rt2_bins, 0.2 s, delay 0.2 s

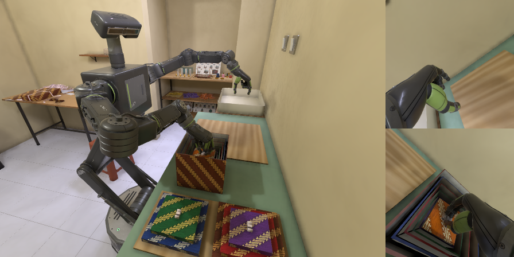R 461 -112 131, 4 -5 -100, 100 5 4, 9, tips 15 35 125, 23 59 125, 6 59 125, -9 41 59, -21 38 54. L 603 350 280, 1 0 -100, -100 -1 -1, 43, tips 15 -7 125, 15 -86 126, 6 -44 75, -10 -40 66, -21 -39 60. Base. Camera 574 -729 581, -22 85 -47, 97 25 0

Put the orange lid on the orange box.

0 129 127 126 129 128 128 255 128 128 128 128 128 128 128 128 128 128 128 128 128 128 128 128 128 128 128 128 128 142 128 128 128 128 128 128 128 128 128 128 128 128 128 128 128 128 128 128
